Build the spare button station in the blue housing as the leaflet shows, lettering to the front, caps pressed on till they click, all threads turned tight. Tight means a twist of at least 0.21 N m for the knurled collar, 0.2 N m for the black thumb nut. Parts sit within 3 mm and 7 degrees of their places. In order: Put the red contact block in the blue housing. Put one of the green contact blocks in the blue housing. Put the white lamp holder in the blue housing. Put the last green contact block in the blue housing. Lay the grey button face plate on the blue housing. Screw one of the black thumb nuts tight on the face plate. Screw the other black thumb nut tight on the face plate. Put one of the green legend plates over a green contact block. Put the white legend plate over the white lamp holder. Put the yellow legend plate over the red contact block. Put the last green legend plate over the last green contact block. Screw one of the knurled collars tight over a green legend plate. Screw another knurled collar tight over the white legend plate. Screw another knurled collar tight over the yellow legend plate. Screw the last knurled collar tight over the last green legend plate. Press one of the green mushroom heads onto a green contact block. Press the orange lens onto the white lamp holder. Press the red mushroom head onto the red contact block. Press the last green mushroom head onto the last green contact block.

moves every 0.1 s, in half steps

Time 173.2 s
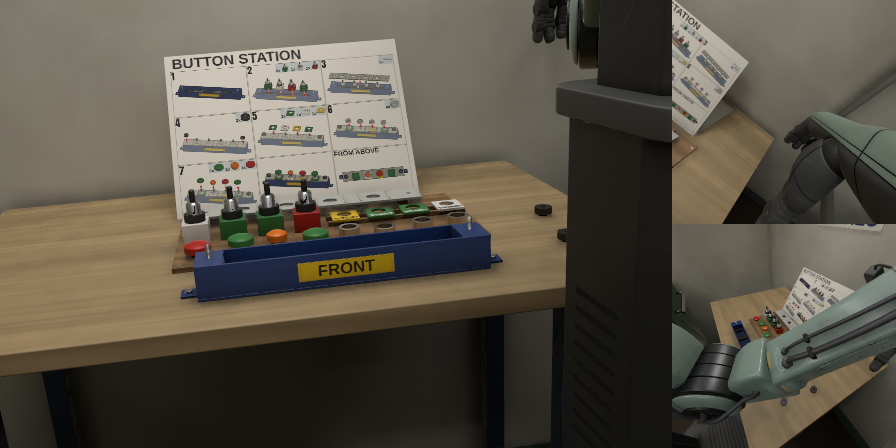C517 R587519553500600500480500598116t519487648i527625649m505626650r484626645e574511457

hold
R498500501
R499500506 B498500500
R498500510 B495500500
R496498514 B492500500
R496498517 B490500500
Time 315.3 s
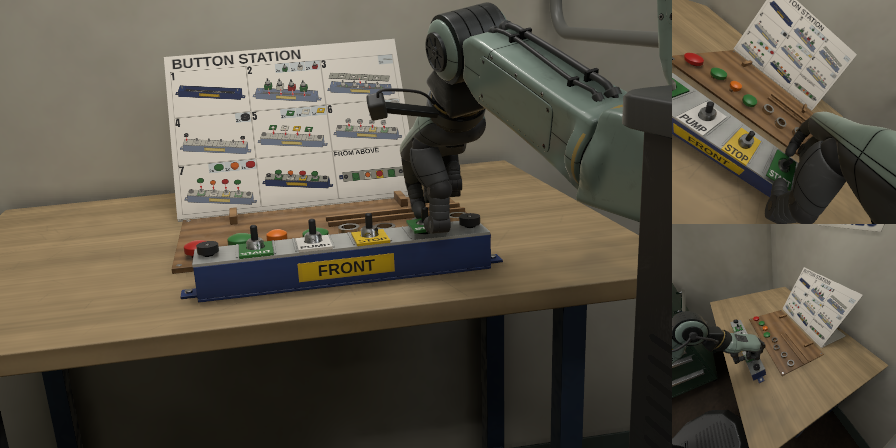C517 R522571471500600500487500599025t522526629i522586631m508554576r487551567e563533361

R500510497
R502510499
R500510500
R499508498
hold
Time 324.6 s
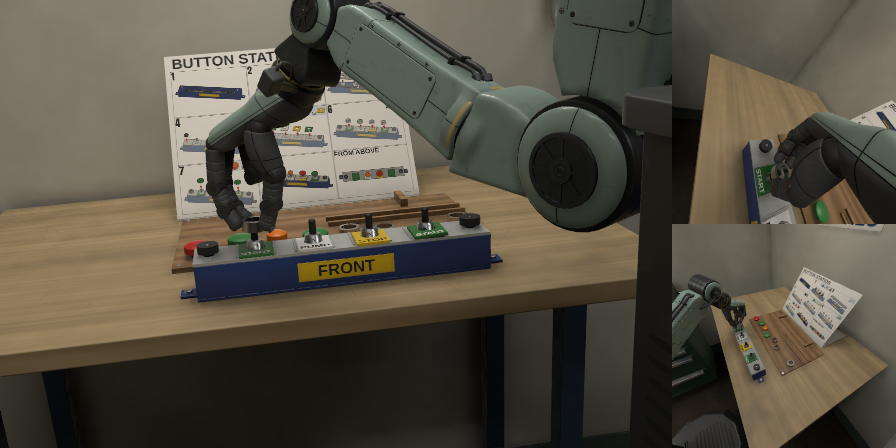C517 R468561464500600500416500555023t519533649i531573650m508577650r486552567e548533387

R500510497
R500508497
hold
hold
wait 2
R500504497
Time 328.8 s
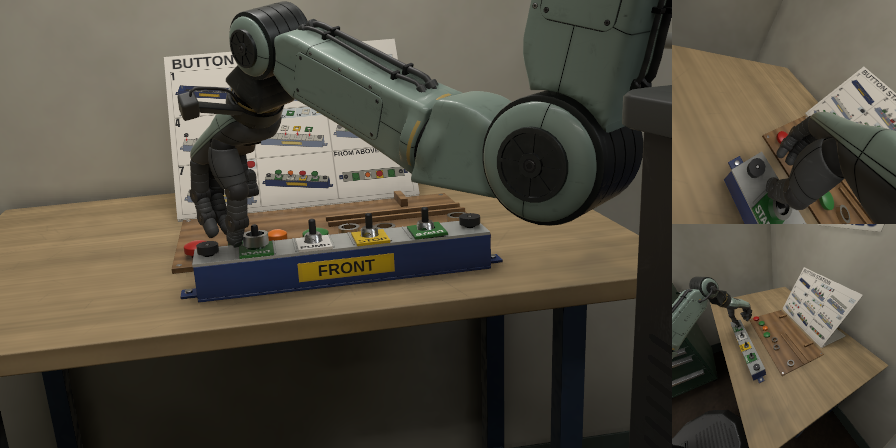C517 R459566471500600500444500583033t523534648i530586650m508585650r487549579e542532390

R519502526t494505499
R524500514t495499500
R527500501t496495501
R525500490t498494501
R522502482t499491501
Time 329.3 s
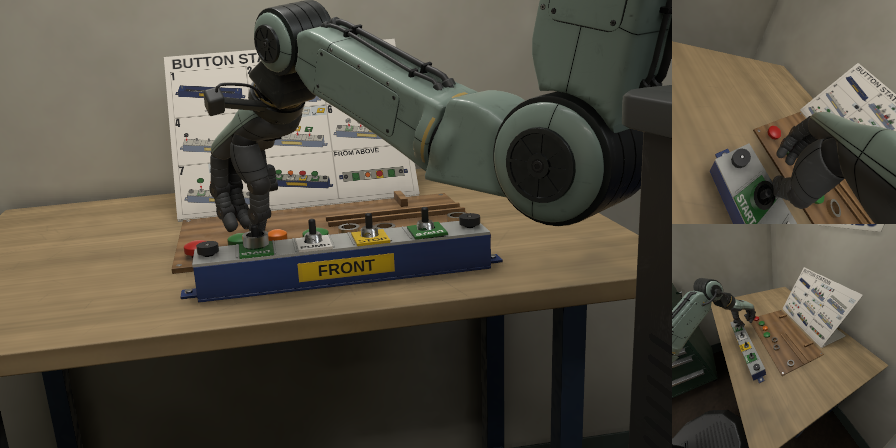C517 R466566474500600500444500583028t517538647i530586650m508585650r487549579e544532390

R515504475t500489502
R507504468t502486502
R496504464t504484503
R485504466t508483503
R474504475t512489502
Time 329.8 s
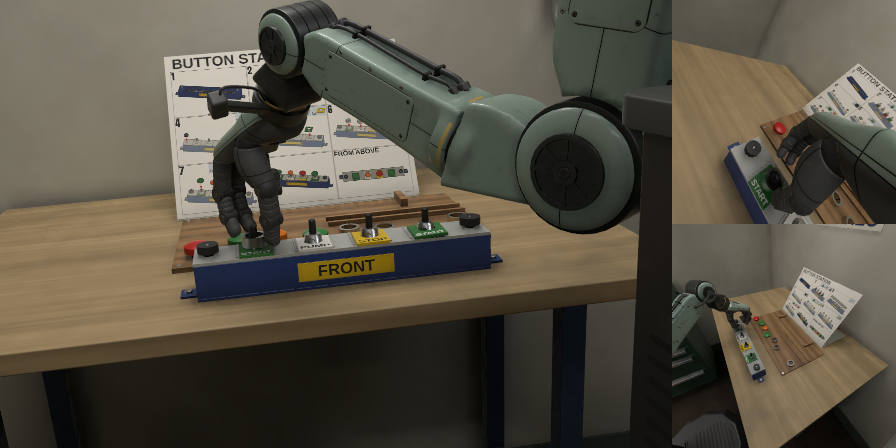C517 R466566468500600500444500583048t513519649i530586650m508585650r487549579e547533386

R470502488t513497501
R471502503t509504500
R476500512t505507500
R486500517t501508500
R493500524t498509499
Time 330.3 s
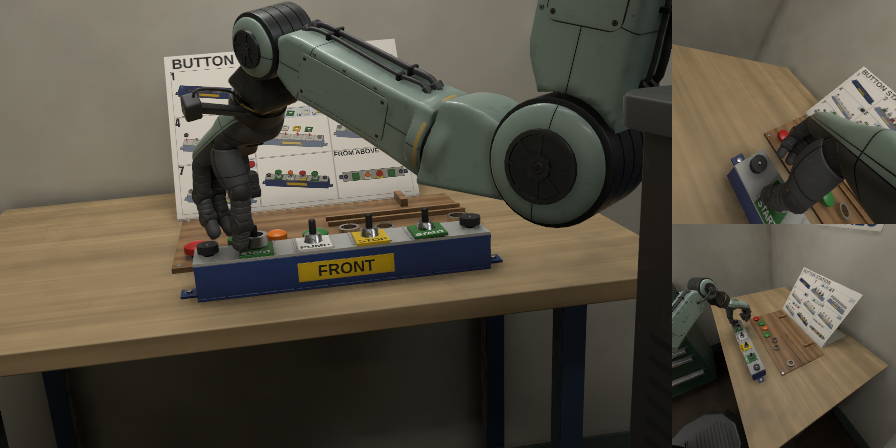C517 R460566470500600500444500583048t528519650i530586650m508585650r487549579e543532389

R503500526t496510499
R514502527t494510499
R525502518t492507499
R533502506t490503500
R534502491t488497500
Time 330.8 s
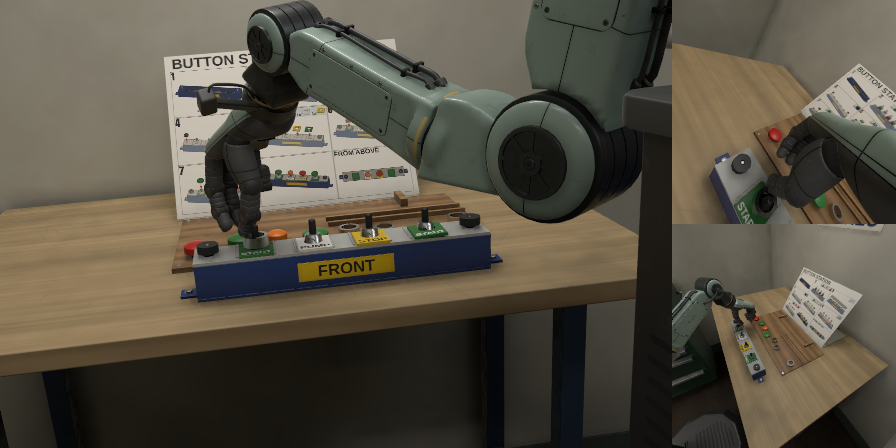C517 R464566475500600500444500583029t524538647i530586650m508585650r487549579e543532391

R528504480t489492501
R517506470t492489501
R506504467t496486502
R496504467t501485503
R486504470t505486503
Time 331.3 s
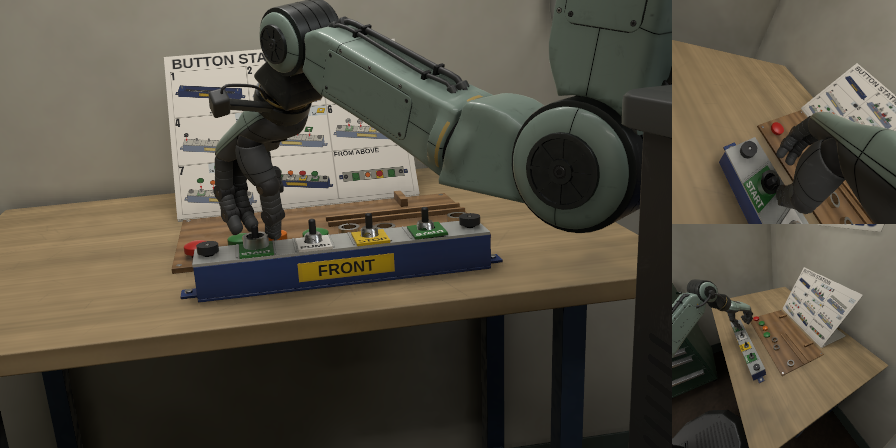C517 R467566469500600500444500583041t507526648i530586650m508585650r487549579e547533387

R478506477t509490502
R473504486t512497501
R472502500t514503501
R475500510t512509500
R482500520t508513500
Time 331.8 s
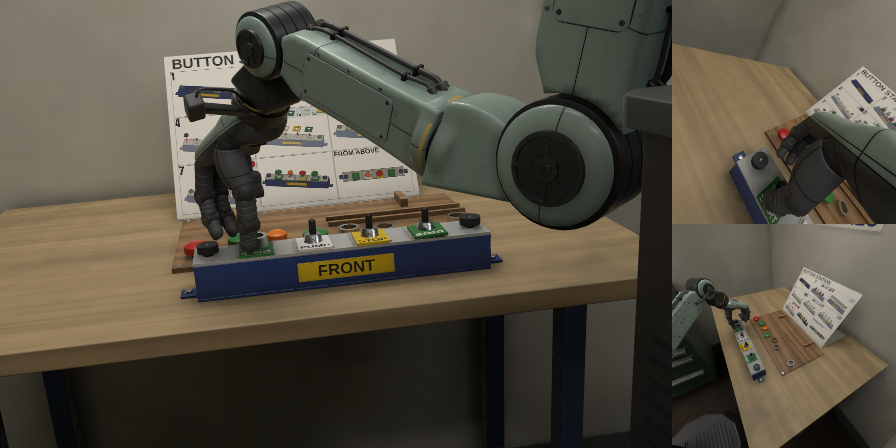C517 R461566468500600500444500583051t524515650i530586650m508585650r487549579e544533388

R489502524t503514499
R502500527t498515499
R516500526t496512499
R526500520
R532502505t492502499
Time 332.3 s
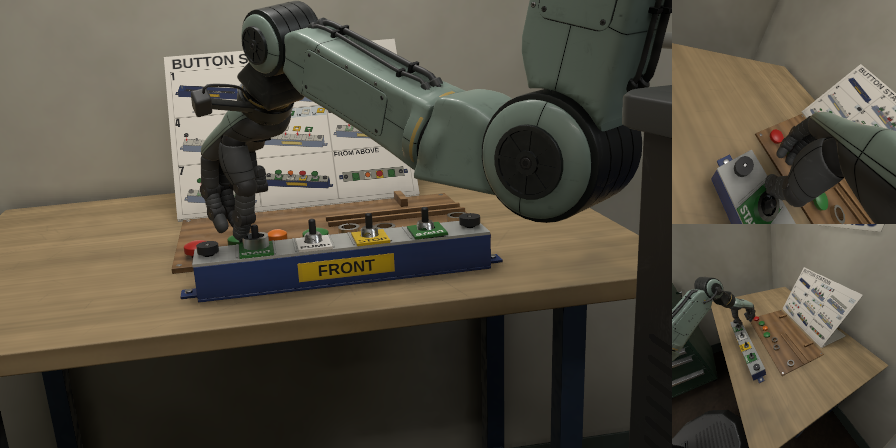C517 R463566475500600500444500583031t528536648i530586650m508585650r487549579e542532391

R538502490t490498500
R546502480t489493501
R538504480t491488502
R520504486t496487502
Rt501494500
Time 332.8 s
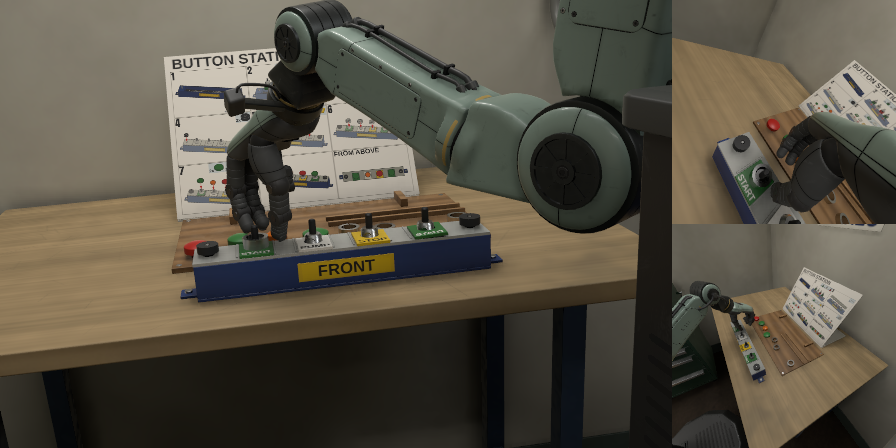C517 R471566472500600500444500583039t515528648i530586650m508585650r487549579e548533386

R499502498t503498500
Rt504500500
hold
hold
hold
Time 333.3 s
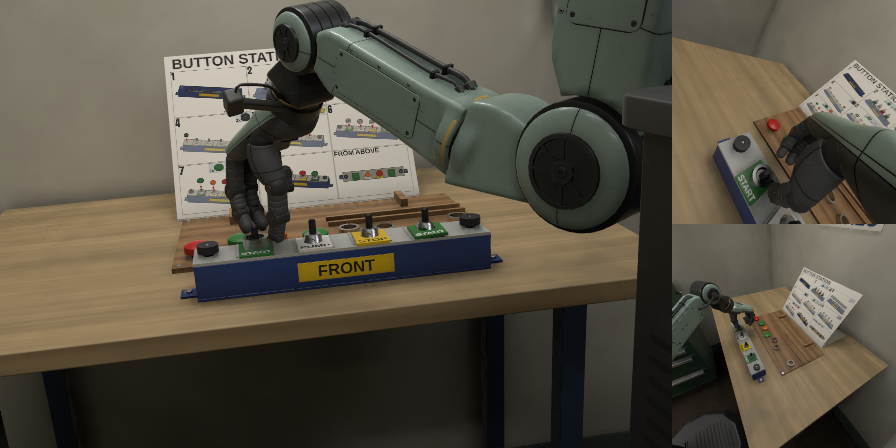C517 R470566472500600500444500583040t520527648i530586650m508585650r487549579e548533387

hold
R500502497
R498500494
R492500491
R490500490
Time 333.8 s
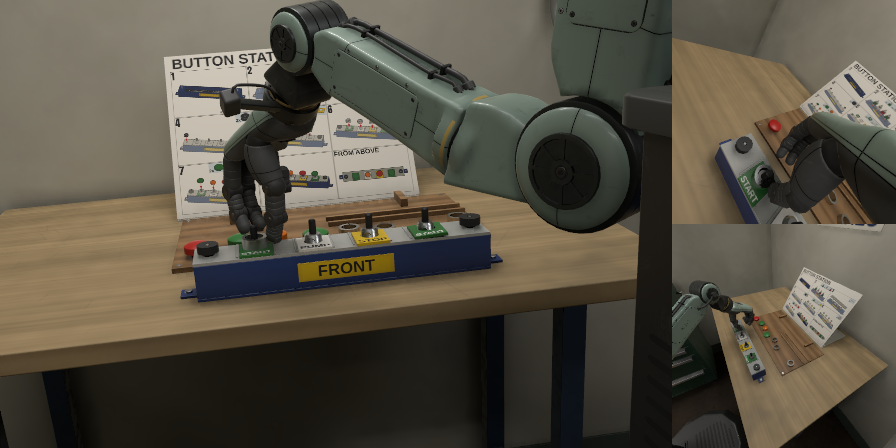C517 R469566471500600500444500583040t518527648i530586650m508585650r487549579e547533386

R490502490
R490502490
R490502488
R491500486t506501500
R491500486t508502501
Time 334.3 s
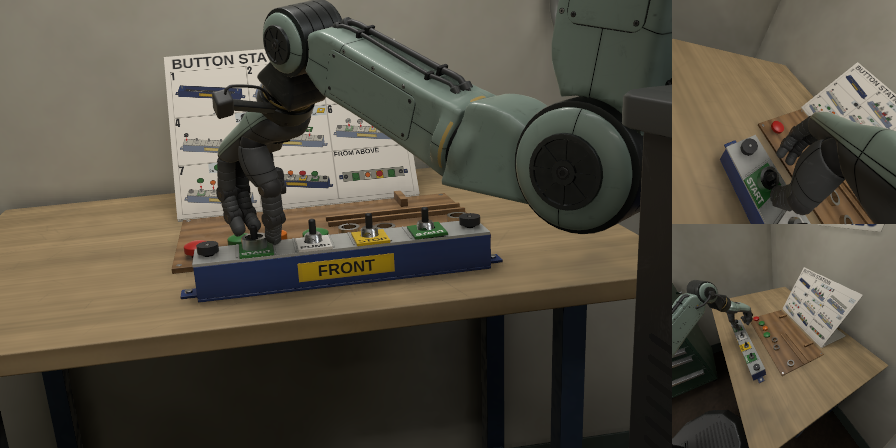C517 R468566470500600500444500583042t514524648i530586650m508585650r487549579e547533386

R489502486t509503501
R487502487t510505500
R487502487t510507500
R485502491t510509499
R485502494t508511499
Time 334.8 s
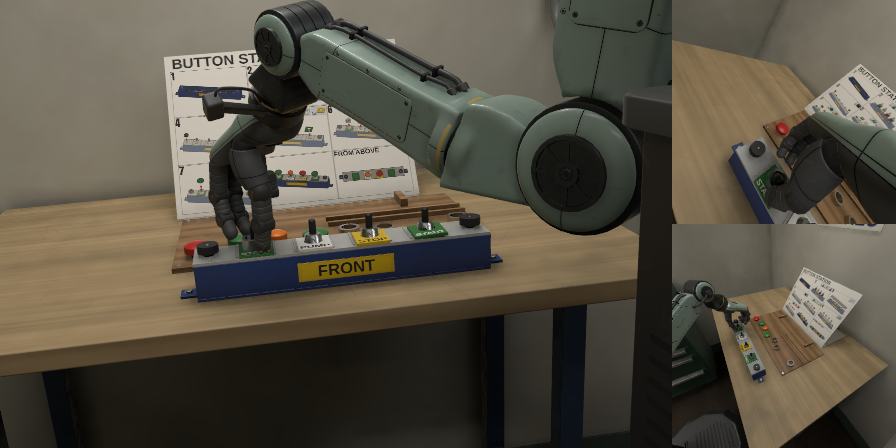C517 R466566467500600500444500583046t522520649i530586650m508585650r487549579e547533386

R485500497t506513498
R486500499t502513498
R487500500t499512498
R488500502t497510499
R488500505t496509499
